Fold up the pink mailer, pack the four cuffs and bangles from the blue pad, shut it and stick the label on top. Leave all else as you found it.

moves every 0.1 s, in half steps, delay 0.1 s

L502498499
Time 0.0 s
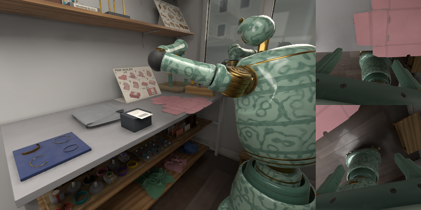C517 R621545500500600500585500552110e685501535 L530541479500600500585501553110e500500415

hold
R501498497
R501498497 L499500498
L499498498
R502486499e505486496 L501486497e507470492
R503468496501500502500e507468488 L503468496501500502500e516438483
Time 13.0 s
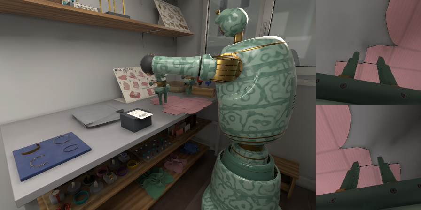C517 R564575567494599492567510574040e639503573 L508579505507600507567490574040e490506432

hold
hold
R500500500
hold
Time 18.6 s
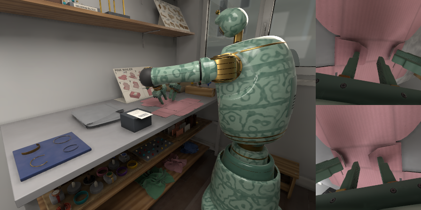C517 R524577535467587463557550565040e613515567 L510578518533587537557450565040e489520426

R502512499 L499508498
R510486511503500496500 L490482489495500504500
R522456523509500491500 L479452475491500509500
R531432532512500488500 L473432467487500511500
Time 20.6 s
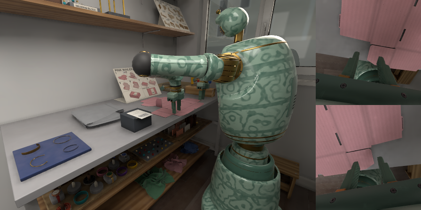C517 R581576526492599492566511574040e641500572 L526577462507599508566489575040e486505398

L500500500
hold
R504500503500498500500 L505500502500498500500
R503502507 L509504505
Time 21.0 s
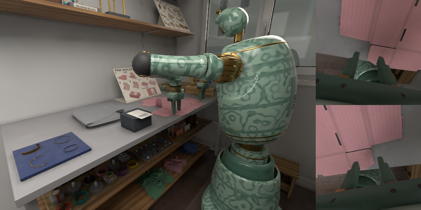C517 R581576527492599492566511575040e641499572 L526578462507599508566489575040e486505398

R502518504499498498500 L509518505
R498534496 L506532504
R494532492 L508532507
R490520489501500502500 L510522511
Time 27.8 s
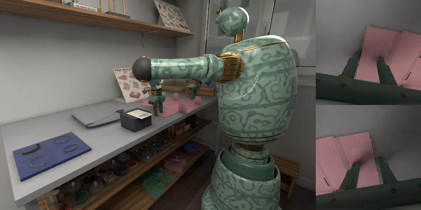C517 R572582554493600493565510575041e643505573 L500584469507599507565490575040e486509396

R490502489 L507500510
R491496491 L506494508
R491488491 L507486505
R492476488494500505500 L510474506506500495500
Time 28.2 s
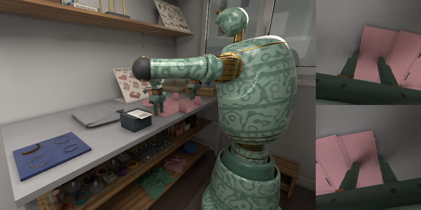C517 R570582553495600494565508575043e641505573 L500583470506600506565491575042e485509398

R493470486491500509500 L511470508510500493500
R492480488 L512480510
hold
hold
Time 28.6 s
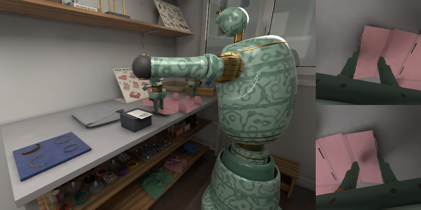C517 R570577553492599491565512575042e643504573 L500579470507599509565488575042e486507396

hold
hold
R491484486485500514500 L512484510515500486500
R489472483472500525500 L515470513528502475500
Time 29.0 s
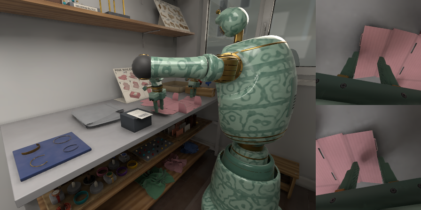C517 R570577553491599490565513575043e643504573 L500578471509599510565487575043e486507396

R488470479468500526507 L519470515531502472500
R485478478468500526500 L519478517529500473500
R482492476471500523500 L521490521528500475500
R480504472475500521500 L523504524524500477500
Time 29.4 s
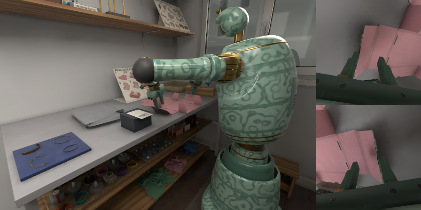C517 R568570551474592471560539570043e653506572 L502571473525592529561461569042e487510386

R475514468480500514500 L524514526516500483500
R474520464 L527520529
R495504504499500498510 L495506503499500498500
R500510509 L490510498
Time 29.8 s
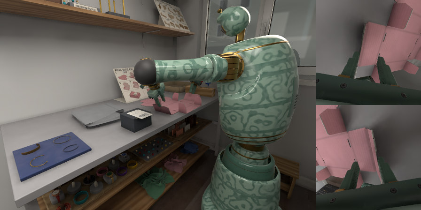C517 R567567549469589467558545567041e655508572 L504569475530588536558453566040e488511384

hold
R500496496498500505490 L504494500
hold
R500498500498500501500
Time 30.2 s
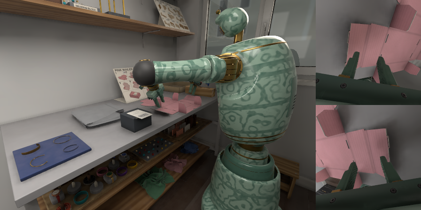C517 R566569550469589467558545568042e655508572 L503570475530588536558453566040e488512384

hold
hold
R520502519506500495497 L484502477493500508500
R537510535510500488500 L469508459486500511500
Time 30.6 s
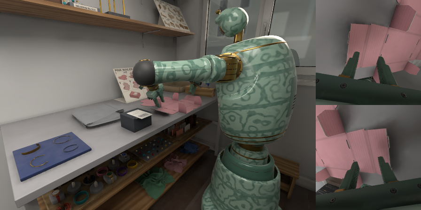C517 R567569550469589467558545567039e655508572 L502570474530589535558454567040e488512384

R527524524508500489500 L477524467486500509500
R512538510507500492500 L490540485490500507500
R501544497506500495500 L499544498494500505500
R493538490 L506538508495500504500
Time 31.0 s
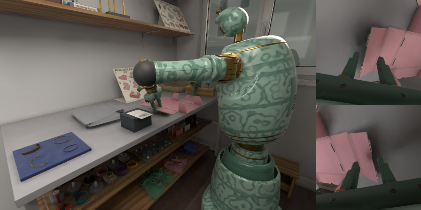C517 R571575555476593473561537570039e657509572 L498576469524593527561464570040e488512382

R488520484502500499500 L514522515
R484504481500500500500 L518504518
R487490482495500504500 L516488515506500495500
R491480486489500510500 L512480510513500489500
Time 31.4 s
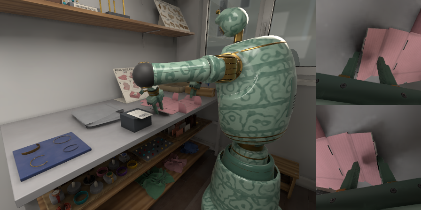C517 R568579552476593473561536570040e653511573 L501580472523594527561465571040e487514387

R492476488486500511500 L511476508514500489500
R490476489486500511500 L510476511514500489500
R489478487489500510500 L511478513511500490500
R489480486493500508500 L512480512508500494500
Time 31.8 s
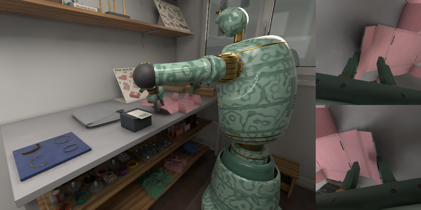C517 R566574549469588464558548566040e655511572 L503575474531588536558453566040e488514384

R489482487 L512482512
R490484489e489488501 L512484512
R490482489 L510480511
R489476487 L512476510
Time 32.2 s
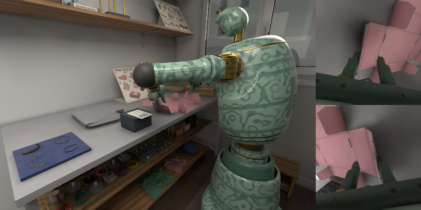C517 R564570547467586462557551565040e654510572 L506571477532587538557450565040e488513384

R485468483 L516468515
R481462478 L521462521
R476462474 L527462527
R473464467 L529464533e494476534
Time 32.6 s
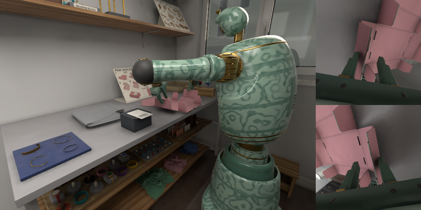C517 R561562543467586462557550565040e651507573 L509564481532587538557450565040e487511387

R468468462 L534470537
R464474458 L537474540
R458482456 L541484543
R458492454 L542492546
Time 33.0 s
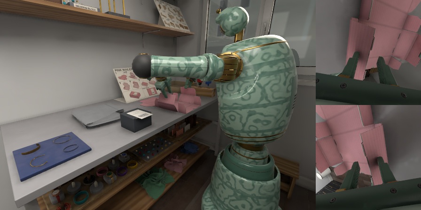C517 R553556534467586462557550565040e643503573 L517557490532587538557450565040e486506397

R456502450 L544502550
R461506457501500502500 L539506543500500500500
R489482487508500494500e471466492 L512482512492500506500
R523454524517500485500e500440491 L482454476483500515500
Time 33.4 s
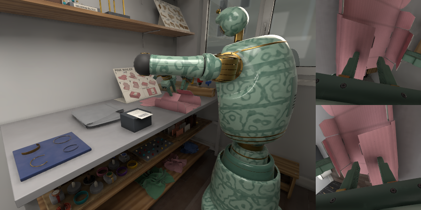C517 R545556524468587463557549566040e631501571 L525558499532587537558452566040e486505409

R545448547524500482500e516446492 L459448449478500519500
R552458557523500480500e526456494 L452460441477500520500
R533478540514500487500e518472496 L466478461484500512500
R511492514 L489492486494500505500
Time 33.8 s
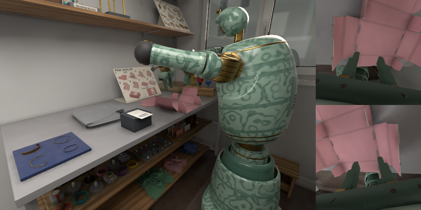C517 R553546534480595477562530572039e633490570 L516548490519595523563470572040e487494408

R504500503501500497500
hold
R502498499
hold
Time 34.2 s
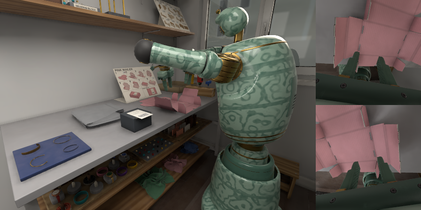C517 R554546535481596478563529572039e634489569 L516548489518596521563472573040e487492407

hold
R494504487507474501518 L530508470497498512482
R486508476514448502500 L560516440493498526500
R484508472516440501500 L569518431492496529500
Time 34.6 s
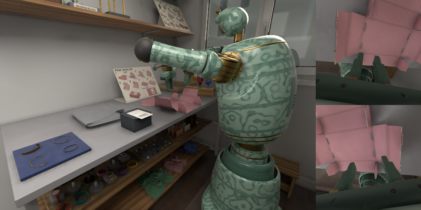C517 R553547533484597479552526581057e632489569 L520549485511597520564478573022e488491407

R485510474516442501500 L565524437492496529500
R482510473516442501500 L557544452493498526500
R482512473516440501500 L549564467495498522500
R482516473514442502500 L533568482498498514500
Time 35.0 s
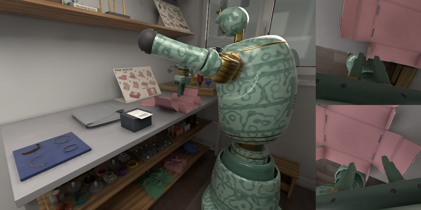C517 R549549527491599486509515598057e621490567 L534557473490598515565495576022e490483413

R482524473512442503500 L522564491500498509500
R479538470510442506500 L513556496500500504500
R479554470506444508500 L505546497
R479566470503446507500 L499528498
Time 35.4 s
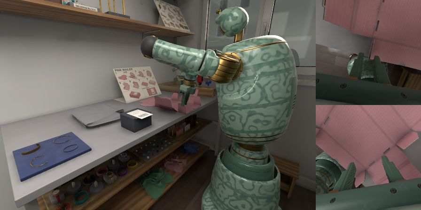C517 R545557521492599491465505593057e612495564 L538571471484598514565500576022e492487426

R479570470502448508500
R479572470500450509500
R482570471500456509500
R489558481499472507500
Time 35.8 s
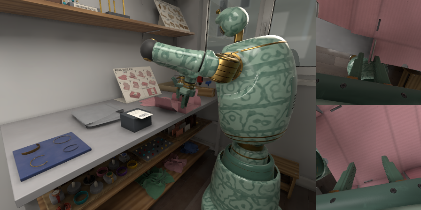C517 R540571515491599489434502575057e605509563 L538573471484598514565499576022e491490427

R496544491499486503500
R499534498
R499530498
R502518499
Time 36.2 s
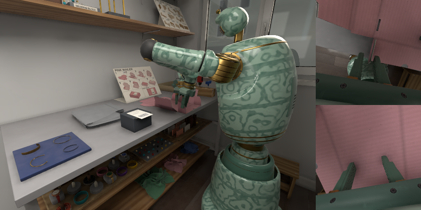C517 R539582513490599488424500565058e603518561 L538573471484598514565499576022e491490427

R502520499
hold
L501500502
hold
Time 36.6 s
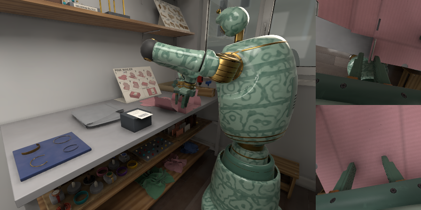C517 R539582513490599488424500565058e603518561 L538573471484598514565499576022e491491427

hold
L498498501500500500497
hold
hold
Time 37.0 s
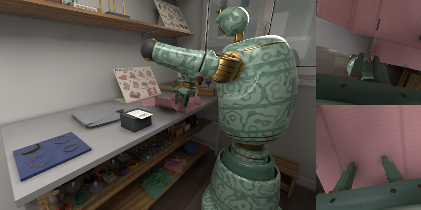C517 R539582513490599488424500565058e603518561 L538573471484598514565499576019e491491427

L500500500500500500497
hold
L500500500500500500497
hold
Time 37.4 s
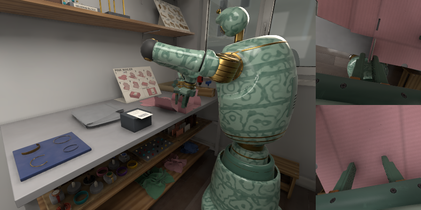C517 R539582513490599488424500565058e603518561 L538573471484598515565499576013e491490427

L498500501500500500497
hold
L498500501500500500497
hold
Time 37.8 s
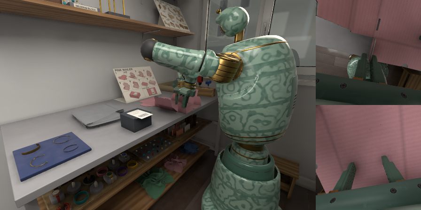C517 R539582513490599488424500565058e603518561 L538573471484598515565499576005e491490427

hold
hold
hold
L498498501497500499500
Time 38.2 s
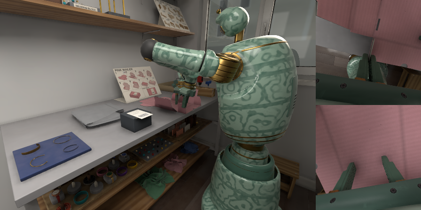C517 R539582513490599488424500565058e603518561 L538573471484598515565499576005e491491427

L494494505492500493500
L489488510487500486500
L484484517482500482500
L477482522481500478500
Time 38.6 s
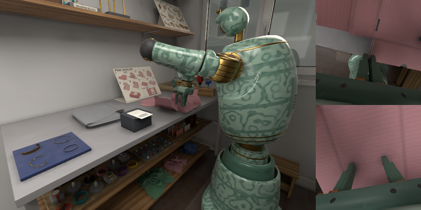C517 R539582513490599488424500565058e603518561 L537571472492599507565500576005e491490425

L475484526479500475497
L473488527476500474500
L471494527476500474500
L468496531480500477500
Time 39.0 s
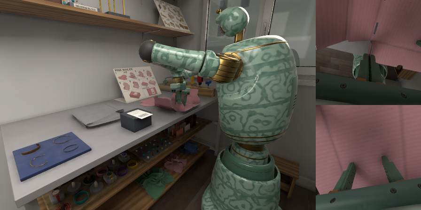C517 R538582513489599488424500565057e603518561 L532569477513599489565500576002e490492423

L468502531481498478500
L468510531481498478507
L470518530481498478500
L473524527481498480500
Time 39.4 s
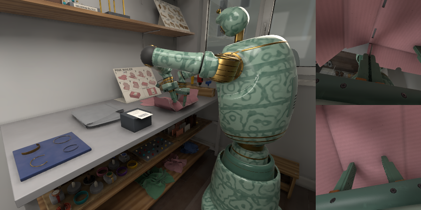C517 R538582513489599488424500565057e603519561 L526569482532591472566500575003e491497429

L479528521483498479507
L485530516485498483500e508560530
L492528511487498486500e505582515
L495528507491498491500e504584505
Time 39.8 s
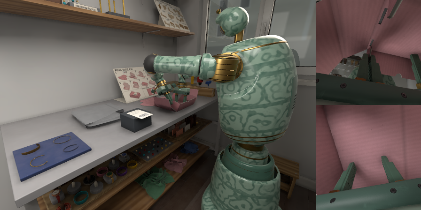C517 R538582513489599488424500565057e603519561 L522573486545580461565500576003e493506438

L497522504496498495500e503556496
hold
hold
hold
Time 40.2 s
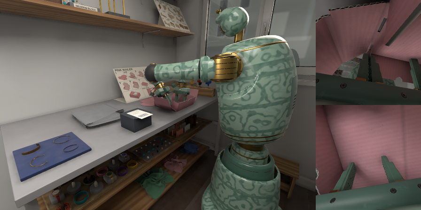C517 R538582513489599488424500565057e603519561 L521576487548577459565500576003e494517439

hold
L504506498500500500519
hold
hold
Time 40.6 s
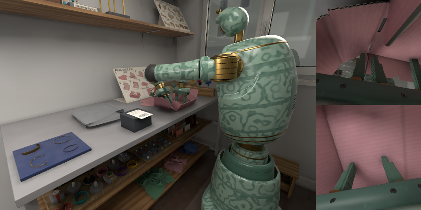C517 R538582513489599487424500565057e603519561 L521576486548577459565500576022e494517439

hold
L497490504505500506500
L494474505515500517500
L492462506521500525500
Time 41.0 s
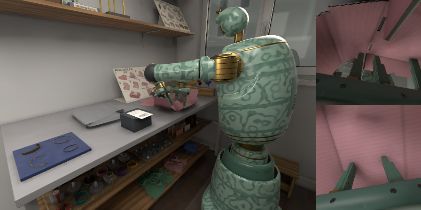C517 R538582513489599487424500565057e603519561 L521575487545580462565500576022e493517438

L490458507524500526500
L486458509523500524500
L486458511521498525500
L470466526518500523500
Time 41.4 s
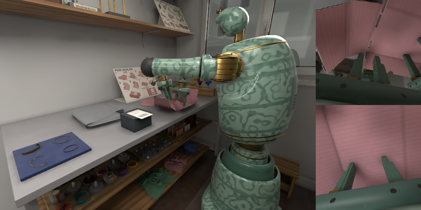C517 R538582513489599487424500565057e603519561 L518565489528593477565499576022e490509431

L447482546514500515500
L430498558509500509500
L424508563504500505500
L430516561502500504500
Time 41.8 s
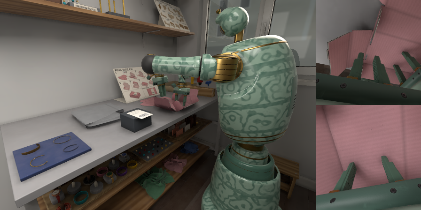C517 R538582513489599488424500565057e603519561 L506562499517597486565499576022e491506433

L442528550502500504500
L463538534
L483548515
L495540504
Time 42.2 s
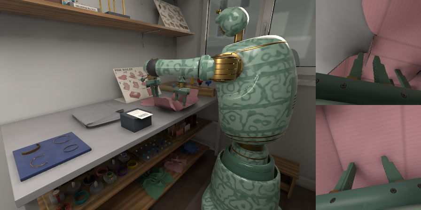C517 R538582513489599487424500565057e603519561 L495569508516598487565500576022e496510444

L500520500
hold
hold
hold
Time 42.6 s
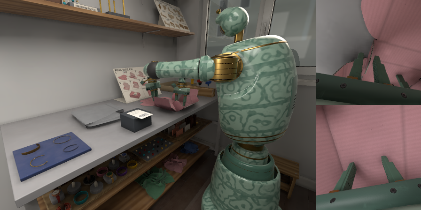C517 R538582513489599487424500565057e603519561 L495573508516598487565500576022e496514444

L501474502
L501452502500502500500
L496474506500504500500
L494510512500506500500
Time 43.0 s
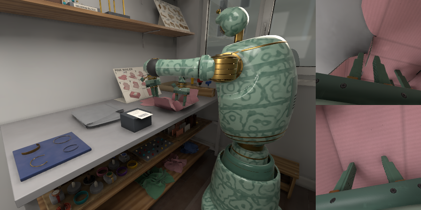C517 R538582513489599487424500565057e603519561 L495567508516598487565500576022e496510444

L497530508
L499534503
L498522501
hold
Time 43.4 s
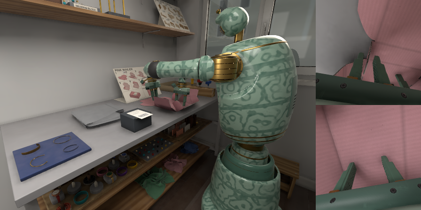C517 R538582513489599488424500565057e603519561 L494573510516598486567500574022e497513446

hold
hold
L500500500500500500497
hold
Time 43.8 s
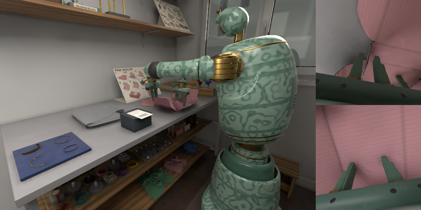C517 R538582513489599487424500565057e603519561 L494573510515598487567500574021e498514446

L500500500500500500497
hold
L501500502500500500497
hold
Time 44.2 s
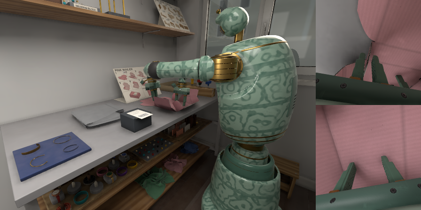C517 R538582513489599487424500565057e603519561 L494573510515598487567500574013e497514446

L500500500500500500497
hold
L500500500500500500497
hold
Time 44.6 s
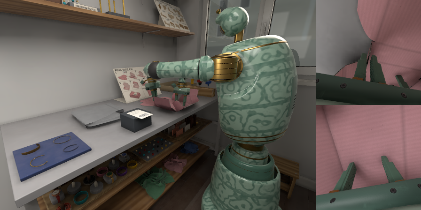C517 R538582513489599487424500565057e603519561 L494573510515598487567500574004e497514446

L500500500500500500497
hold
R504520500500500500500
hold
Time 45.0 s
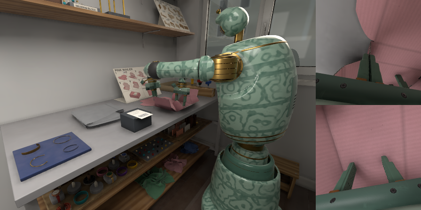C517 R538582513489599487424500565057e603519561 L494573510516598487567499574002e497514446

L499498498502500504500
L505492493503500507507
L511486486507500510500
L520482481511500513500
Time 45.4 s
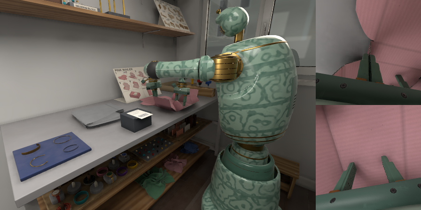C517 R538582512489599487424500565057e603519561 L495572509512599490567499574003e496513444

L525482479511500514507e478494455
L529486477511500514500
L531490476512500512500
L532496474512502512500
